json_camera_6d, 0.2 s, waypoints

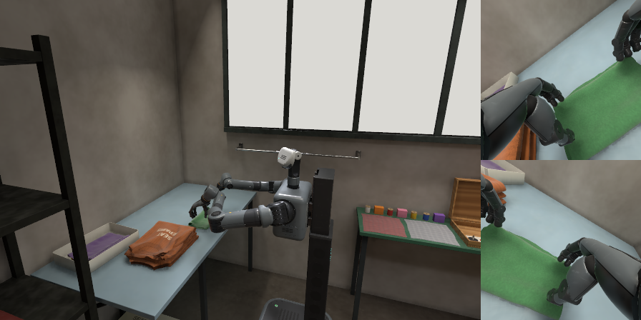R -206 323 1935, -2 100 8, -94 -5 34, 61, tips 17 8 124, 27 85 125, 6 86 125, -16 86 121. L -265 367 1760, 4 95 31, 94 7 -33, 61, tips 17 -8 123, 27 -85 125, 6 -86 125, -16 -86 121. Base. Camera 1680, -1 -97 -26
{"right": {"position": [-0.206, 0.323, 1.935], "rotation": [-0.343, 0.066, -0.937, -0.939, -0.049, 0.340], "gripper": 0.061, "thumb": [0.017, 0.008, 0.124], "index": [0.027, 0.085, 0.125], "middle": [0.006, 0.086, 0.125], "ring": [-0.016, 0.086, 0.121]}, "left": {"position": [-0.265, 0.367, 1.760], "rotation": [0.334, -0.311, 0.890, 0.942, 0.066, -0.330], "gripper": 0.061, "thumb": [0.017, -0.008, 0.123], "index": [0.027, -0.085, 0.125], "middle": [0.006, -0.086, 0.125], "ring": [-0.016, -0.086, 0.121]}, "base": [0.000, 0.000, 0.000]}

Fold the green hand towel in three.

{"right": {"position": [-0.189, 0.330, 1.931], "rotation": [-0.340, 0.067, -0.938, -0.940, -0.065, 0.336], "gripper": 0.061, "thumb": [0.017, 0.008, 0.124], "index": [0.027, 0.085, 0.125], "middle": [0.006, 0.085, 0.125], "ring": [-0.016, 0.086, 0.121]}, "left": {"position": [-0.246, 0.373, 1.756], "rotation": [0.334, -0.311, 0.890, 0.942, 0.074, -0.328], "gripper": 0.061, "thumb": [0.017, -0.008, 0.123], "index": [0.028, -0.086, 0.124], "middle": [0.006, -0.086, 0.125], "ring": [-0.017, -0.086, 0.121]}, "base": [0.000, 0.000, 0.000]}
